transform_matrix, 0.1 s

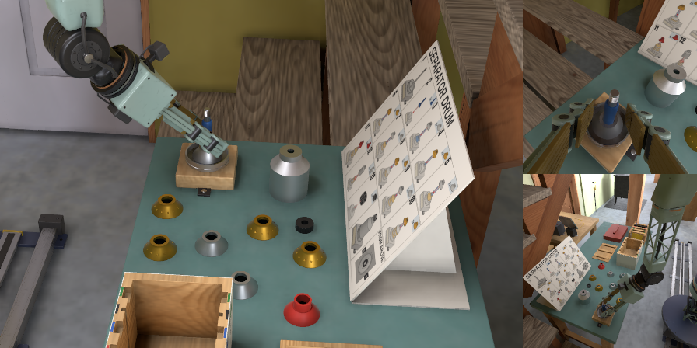R 654 476 86, 57 37 -73, 55 -84 0, 56. Camera 783 -827 971, -1 80 -60, 100 4 3
matrix: 0.614 0.547 0.569 0.654 0.402 -0.837 0.371 0.476 0.680 0.001 -0.734 0.086; gripper: 0.056

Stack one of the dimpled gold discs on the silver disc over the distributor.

matrix: 0.614 0.547 0.569 0.647 0.403 -0.837 0.371 0.470 0.679 0.002 -0.734 0.097
